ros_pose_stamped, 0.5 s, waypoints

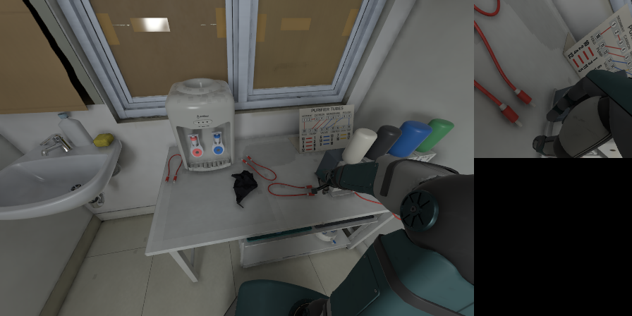R 527 -94 830, 6 -28 -96, 99 15 2, 14, tips 15 27 124, 15 67 125, 6 43 75. Base. Camera 22 190 1397, 73 15 -66, 20 -98 0
pose: {position: {x: 0.5268, y: -0.0945, z: 0.8302}, orientation: {x: 0.645, y: 0.751, z: -0.086, w: 0.115}}
gripper: {position: 0.0136}
thumb: {thumb_x: 0.0152, thumb_y: 0.0265, thumb_z: 0.1242}
index: {index_x: 0.0152, index_y: 0.0671, index_z: 0.1253}
middle: {middle_x: 0.0062, middle_y: 0.0431, middle_z: 0.0747}
base: {forward: 0.0000, left: 0.0000, turn_left: 0.000}

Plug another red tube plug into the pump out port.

pose: {position: {x: 0.5439, y: -0.0685, z: 0.8182}, orientation: {x: 0.579, y: 0.795, z: -0.108, w: 0.146}}
thumb: {thumb_x: 0.0152, thumb_y: 0.0263, thumb_z: 0.1242}
index: {index_x: 0.0149, index_y: 0.0668, index_z: 0.1249}
middle: {middle_x: 0.0061, middle_y: 0.0431, middle_z: 0.0748}
base: {forward: 0.0002, left: 0.0000, turn_left: 0.001}
